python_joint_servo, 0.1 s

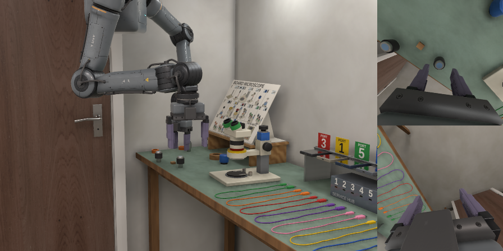R joints -22 -3 20 122 21 -102 35, 269 -380 248, 0 0 -100, -96 -27 0, 94. L joints 51 53 -123 105 -28 -35 5, 210 293 96, 0 0 -100, 84 -54 0, 53. Torso joints 702. Base. Camera 332 -1773 528, -4 99 -16, 100 4 0
right.servo_j([-0.376, -0.059, 0.344, 2.133, 0.363, -1.774, 0.603])
right.gripper.move(0.094)
left.servo_j([0.897, 0.932, -2.147, 1.824, -0.488, -0.607, 0.079])
left.gripper.move(0.053)
torso.move(0.702)
base.move(0.000, 0.000, 0.000)

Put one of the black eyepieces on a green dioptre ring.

right.servo_j([-0.375, -0.060, 0.344, 2.129, 0.363, -1.770, 0.602])
left.servo_j([0.840, 0.908, -2.115, 1.760, -0.454, -0.593, 0.043])
torso.move(0.703)
